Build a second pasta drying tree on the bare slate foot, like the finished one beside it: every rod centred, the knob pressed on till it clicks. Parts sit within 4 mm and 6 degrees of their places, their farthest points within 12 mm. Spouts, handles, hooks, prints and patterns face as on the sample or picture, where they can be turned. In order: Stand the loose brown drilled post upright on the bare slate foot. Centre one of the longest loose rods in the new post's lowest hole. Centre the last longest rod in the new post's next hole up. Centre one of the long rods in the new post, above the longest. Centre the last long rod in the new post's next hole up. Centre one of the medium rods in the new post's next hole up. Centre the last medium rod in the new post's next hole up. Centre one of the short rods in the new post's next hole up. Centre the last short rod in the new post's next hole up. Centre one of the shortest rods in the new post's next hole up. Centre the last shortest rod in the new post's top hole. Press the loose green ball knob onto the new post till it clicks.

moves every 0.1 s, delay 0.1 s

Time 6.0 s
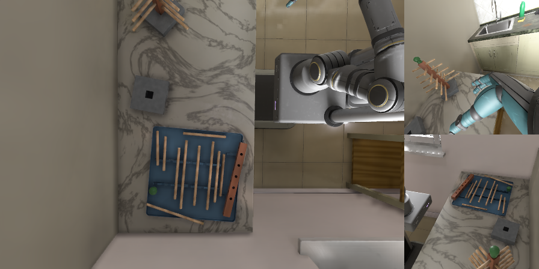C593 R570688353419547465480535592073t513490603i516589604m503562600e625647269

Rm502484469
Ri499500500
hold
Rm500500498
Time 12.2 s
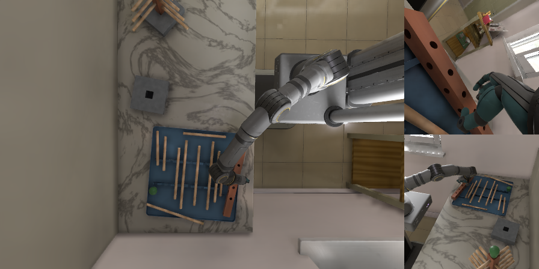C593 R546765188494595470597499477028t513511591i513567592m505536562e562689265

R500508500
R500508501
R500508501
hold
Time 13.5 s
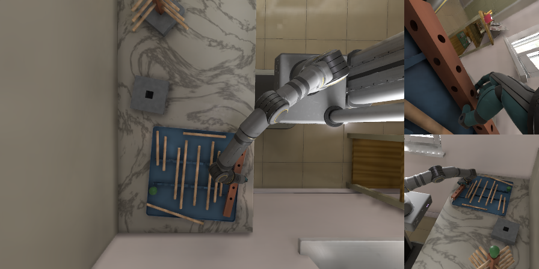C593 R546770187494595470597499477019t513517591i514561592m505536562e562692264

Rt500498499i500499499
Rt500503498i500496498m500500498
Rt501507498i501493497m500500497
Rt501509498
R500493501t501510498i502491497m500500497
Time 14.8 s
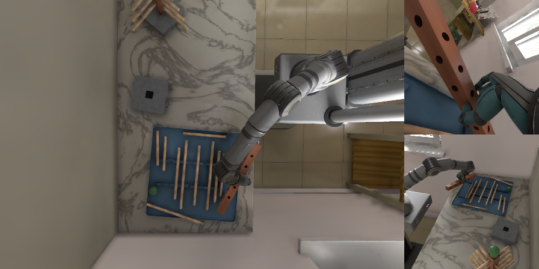C593 R547752192491598482589500455017t514518591i514558592m505537555e565676270

R496471526509521495500t500509496m500501499
R494473528508521495500
R491474529508521494500
R489476529508521493500
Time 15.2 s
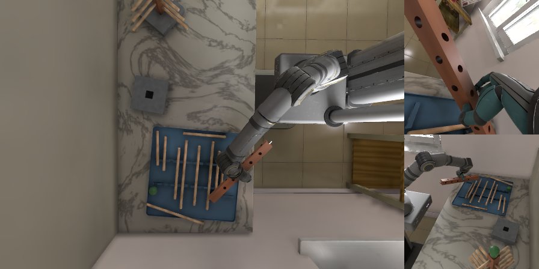C593 R546742202494600494575501434017t514518591i514558592m505538553e569665276

R487477529507521493500
R485479529507521492500
R482479529506521492500
R481481529506521492500
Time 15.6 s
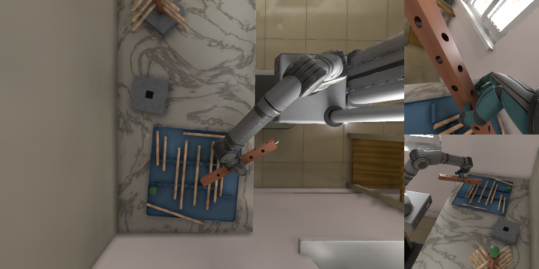C593 R542735210501600502558502419017t514518591i514558592m505538553e573658282

R479481529505521492500
R478482528505521491500
R476483528504521491500
R475484528504521491500
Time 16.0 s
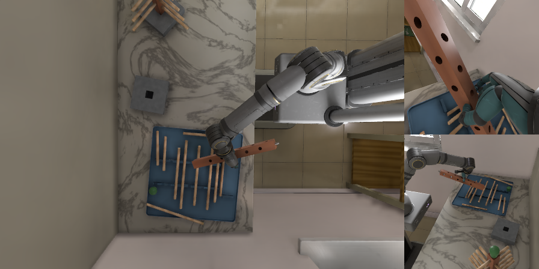C593 R535729220512599507536502407017t514518591i514558592m505538553e575655287

R474485528503521491500
R473485527502521490500
R473486527501521490500
R472487527501521490500
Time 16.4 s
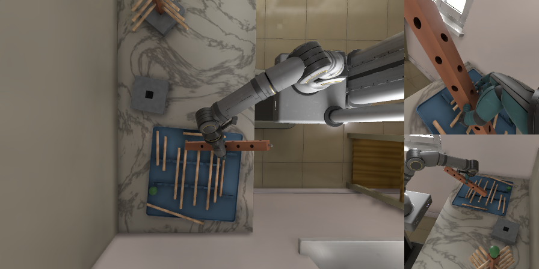C593 R526723231527596506509503400017t514518591i514558592m505538553e574655290

R471488527501521490500
R471488526500521490500e492506505
R470489526499521490500i502489495m500500499
R470489525498521491500
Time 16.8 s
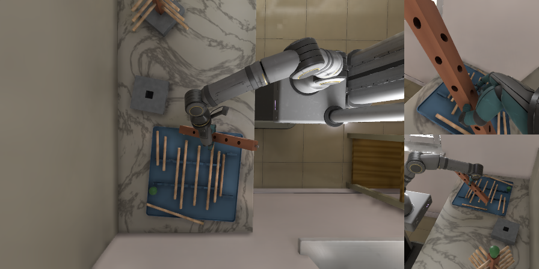C593 R516719240539592498484504401017t514518591i514558592m505538553e571657293

R470490525498521491500
R470490525497521491500
R469491524497521490500
R468491524496521491500
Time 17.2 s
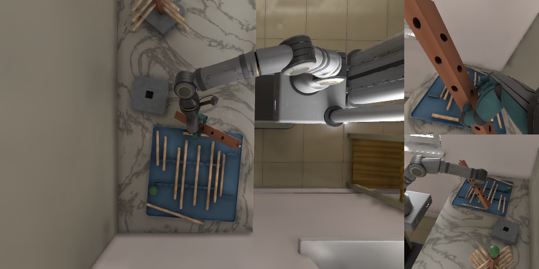C593 R506716247547587484460505409017t514518591i514558592m505538552e568660296

R468492524496521491500
R469493524495521492500
R469493523494521492500
R468493523494521493500
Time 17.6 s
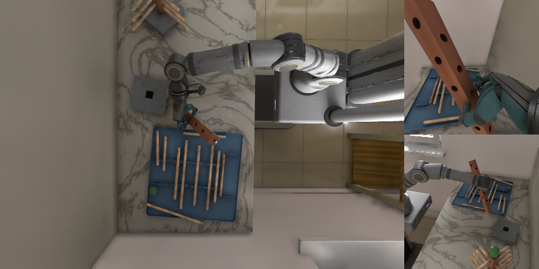C593 R495713255550580467439506421017t514518591i514558592m505538552e564665300

R468494522493521493500
R468495522493522493500
R468495522492522493500
R468495522492521494500
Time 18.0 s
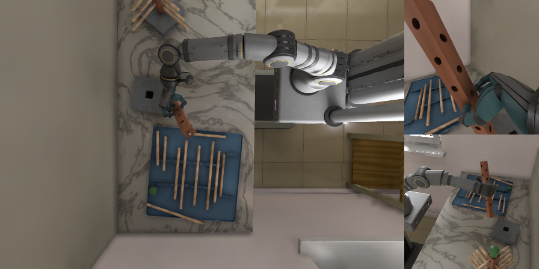C593 R484711262546572449421507439017t513518591i514558592m505538552e560670304

R468496521492521495500
R468497521491521496500
R468498520491522496500
R468499520491521496500
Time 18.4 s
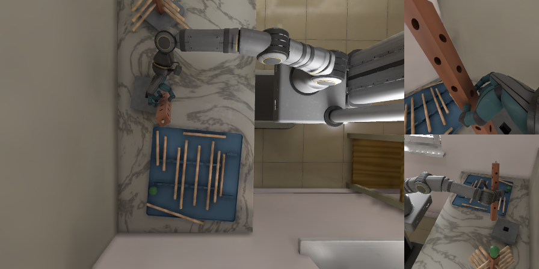C593 R472709269535564431409507460017t513518591i514558592m505538552e558676307

R468500519491521497500
R468501518490521498500
R467502518490522498500
R468504517490522499500
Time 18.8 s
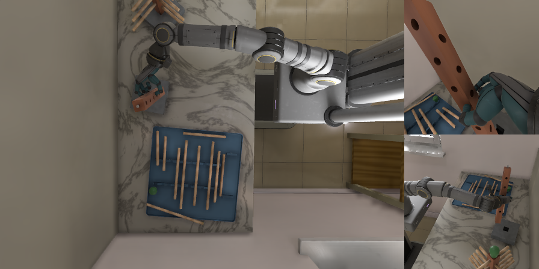C593 R460709275518554418402507483017t513518591i514558592m505538552e556681310

R468508517490521499500
R472510514491520500500
R477513511492518501500
R485516507494514501500
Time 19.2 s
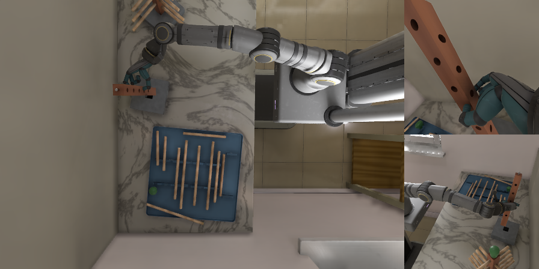C593 R449712280497544410401508507017t513518591i514558592m505538552e554686311

R492518504496510501500
R496517502497506500500
R499514501
R500509500
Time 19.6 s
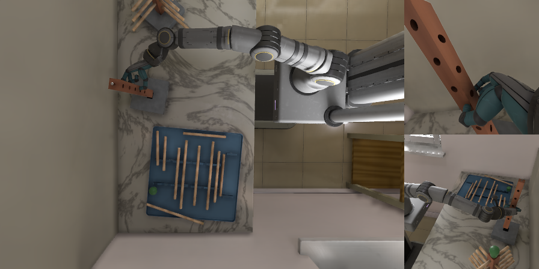C593 R445718282486539409402508518017t513518591i514558592m505538552e555685312

hold
R501501501
hold
hold
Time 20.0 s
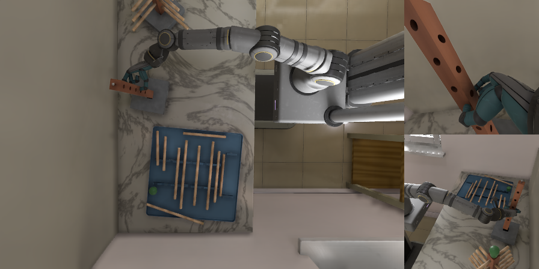C593 R445720281486539409402508519017t513518591i514558592m505538552e555686313

hold
hold
hold
R501499499
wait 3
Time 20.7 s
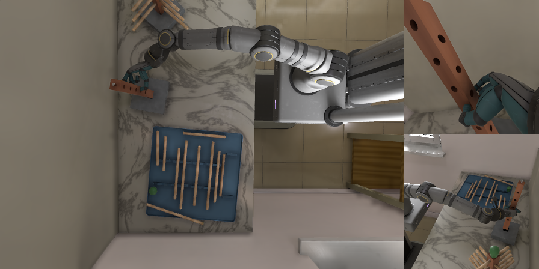C593 R446720281486539409402508519017t513518591i514558592m505538552e555686313

hold
R500502501501501501500t500508497
R500506502501502501500
R500508502
R500507502
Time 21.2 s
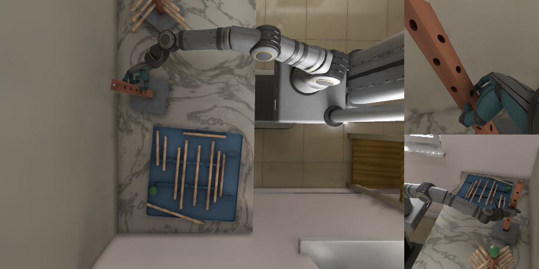C593 R446721281485539409402507520017t513518591i514558592m505538552e555685313

R500506500
R499504500
R498502499
R498500499499500501500
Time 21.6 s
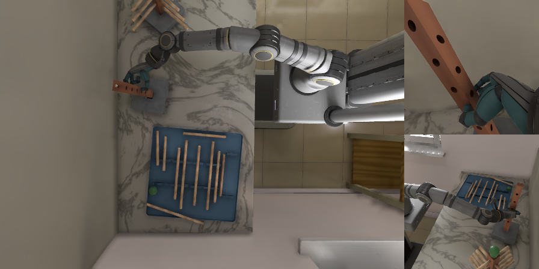C593 R445724281484540410402507520017t513518591i514558592m505538552e555686313

R500500500498500502500
R504500503497500504500
R507500505497500505500
R508500506497500506500
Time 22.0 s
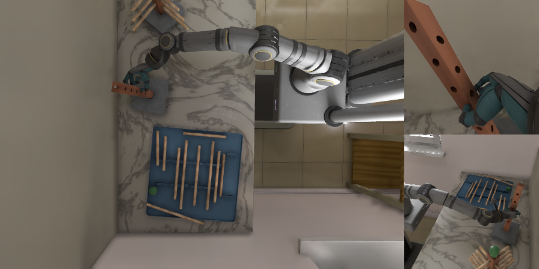C593 R445724281483538409402506520017t513518591i514558592m505538552e554687314

R509500506497500505500
R508501506497500504500
R506502505
R504502503
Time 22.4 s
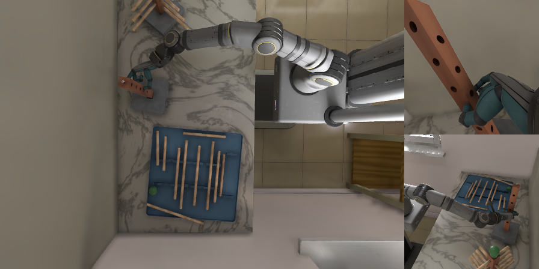C593 R448724283481533408402500520017t513518591i514558592m505538552e556685318

R502502501
hold
R500502501500500500500
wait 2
R501496500
R500490500
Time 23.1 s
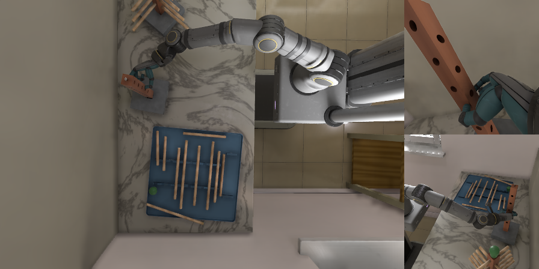C593 R449724284480532407402499520017t514518591i514558592m505538552e557684320

R493487496502499495500
R487487493505498490500
R488495492
R494503495503500495500
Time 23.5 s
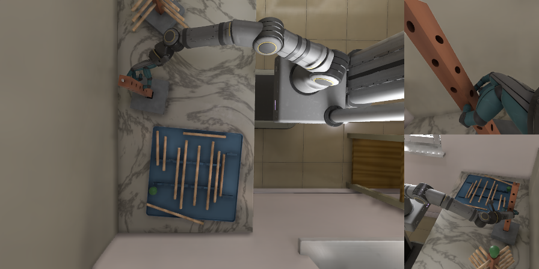C593 R447721283483535408402504519017t513518591i514558592m505538552e556685316

R499507499
R500507500
R500506500
R499505499
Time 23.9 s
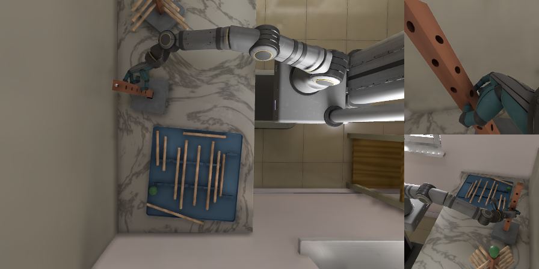C593 R445723282485538409402508519017t513518591i514558592m505538552e554687314

R498502499
R498501499
R500500501499500502500
R503500503497500504500
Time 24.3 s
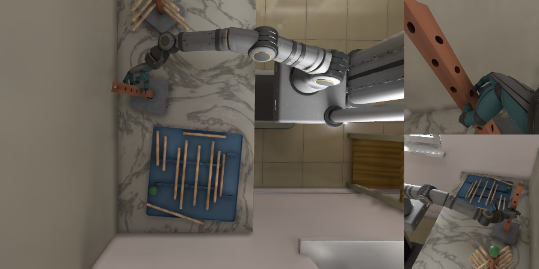C593 R445724281485538409402508519017t513518591i514558592m505538552e554689313

R506501505496500505500
R508501506496500505500
R509502507497500505500
R508502506497500504500
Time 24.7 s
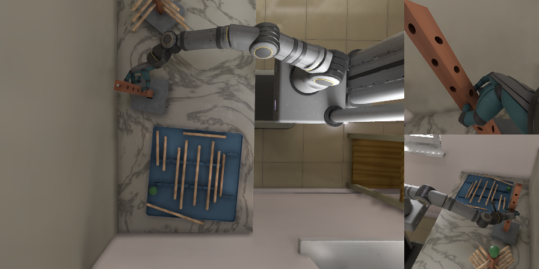C593 R446724282483534407402503519017t514518591i514558592m505538552e555688316

R506503504
R503503503
hold
R501503501
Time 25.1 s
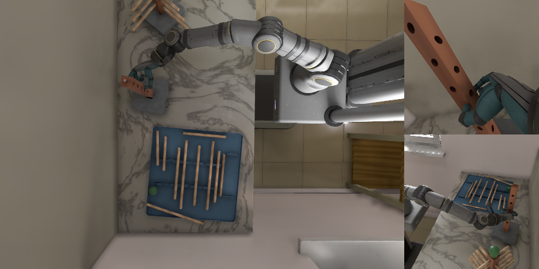C593 R448724284482531407402500519017t514518591i514558592m505538552e556686319

R501503501500500500500
hold
hold
R500496500
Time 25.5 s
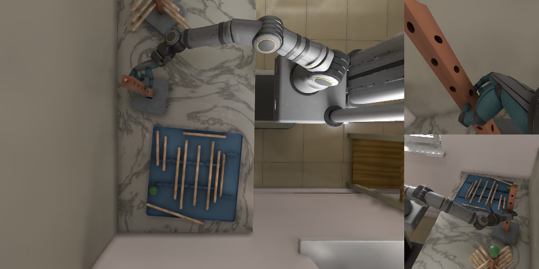C593 R449724284482531407402499519017t514518591i514558592m505538552e557686320

R500490500500500499500
R494486496502500495500
R488487493503499491500
R489495492503499491500
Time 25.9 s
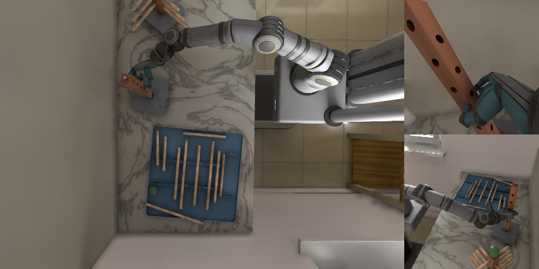C593 R448721283483532407402503519017t513518591i514558592m505538552e557685319

R493504495
R498507499
R500507500
R500505500
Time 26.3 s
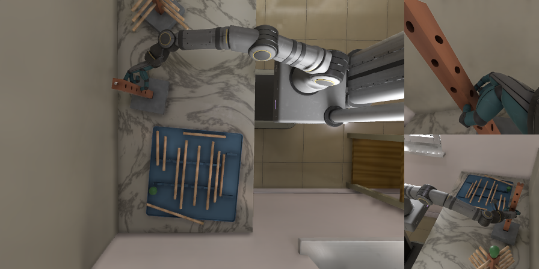C593 R445723282486535407402509518017t513518591i514558592m505538552e554689314

R499504499
R498502499
R498501499500500501500
R501500501499500503500
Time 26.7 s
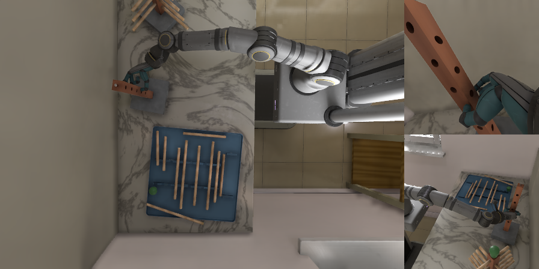C593 R445724281486535407402509518017t513518591i514558592m505538552e554690314

R504500503497500504500
R506500505496500505500
R508500506496500505500
R508501506497500505500
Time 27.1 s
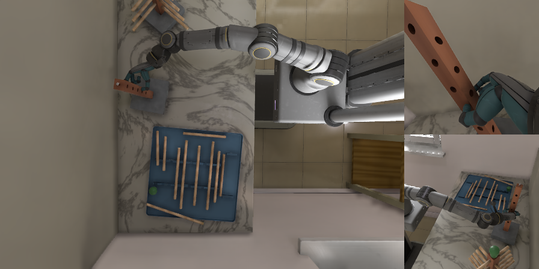C593 R446724282484531406402505518017t513518591i514558592m505538552e554690316

R508501506497500504500
R506502504498500503500
R504502503
hold
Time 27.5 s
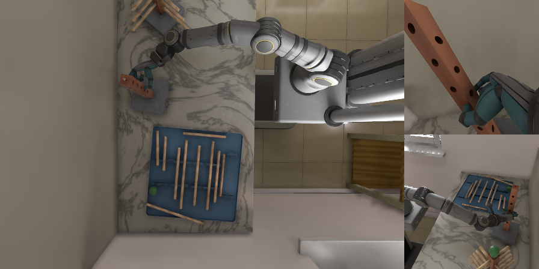C593 R448725284483528406402500518017t513518591i514558592m505538552e556688320

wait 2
Rt500511496i502487493m500500501
R500503499t501519493i504480489
R500506499t502523490i505477485
R500508499501501499500t502524489i505476485
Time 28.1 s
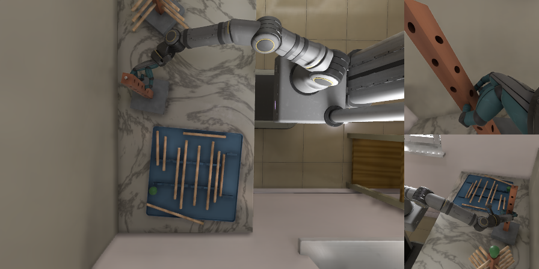C593 R449725284482528406402500518017t513518591i514558592m505538553e556688320

R500509500
R500510500
R500512500
R499513499
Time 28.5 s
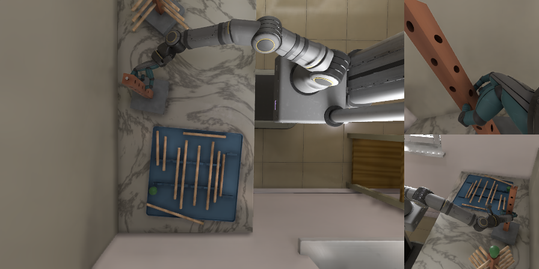C593 R449726284482528406402500519017t515518591i516558592m505538553e556688320

R499514499
R499514499
R500514499
R500513499
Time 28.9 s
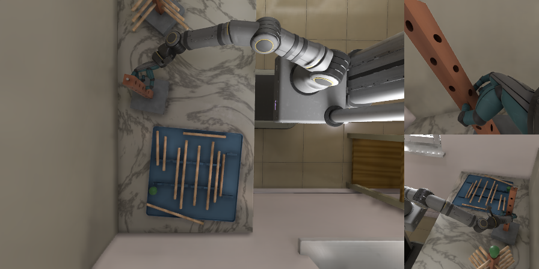C593 R449729284482528406402500519017t515518592i516557592m505538553e556690320

R499514499
R499514499
R499514499
R500514499
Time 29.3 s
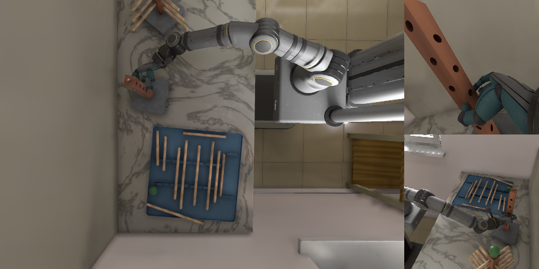C593 R449731284482528406402500519017t515518592i516557592m505538553e555691320

R500514500
R500514500
R499515500
R499515499
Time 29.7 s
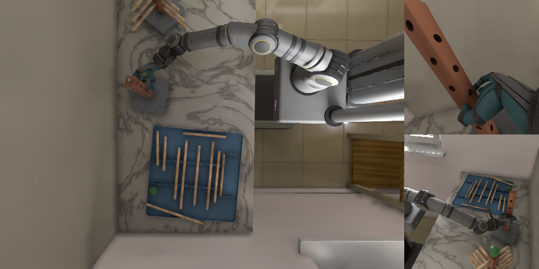C593 R449733284482528406402500519017t516518592i516557592m505538553e555693320

R500517499t501525488i503477486m500500499
R500518499
R500518499
hold
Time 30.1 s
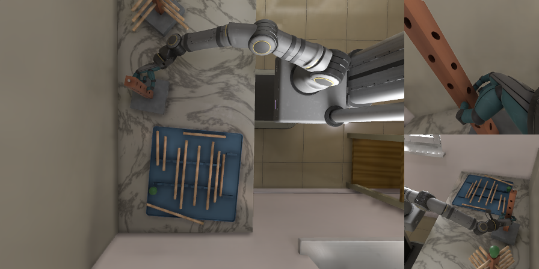C593 R449734284481528406402499519017t520518591i516558592m505538552e555694320

hold
hold
R498501500500500500500
hold
hold
